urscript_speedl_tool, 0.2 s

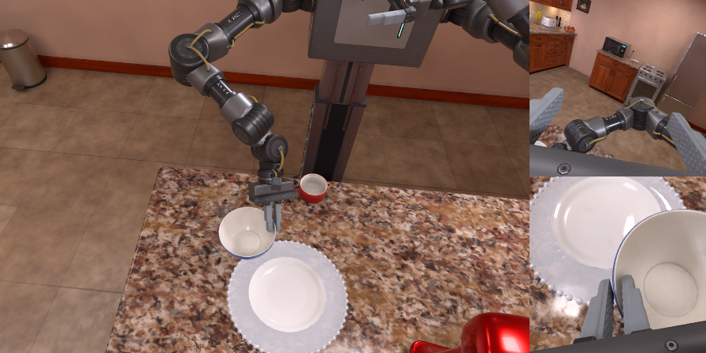R 59 836 523, 9 77 -63, -94 -16 -32, 11. L 214 346 757, -97 7 -23, -24 -12 96, 110. Camera 956, 3 77 64, 100 -4 0

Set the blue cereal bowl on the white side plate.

speedl(in_tool([0.171, -0.092, 0.117, 0.17, 0.04, -0.20]), a=5) # right
rq_move(254) # right
speedl(in_tool([0.000, 0.000, 0.000, 0.00, 0.00, 0.00]), a=5) # left
rq_move(0) # left
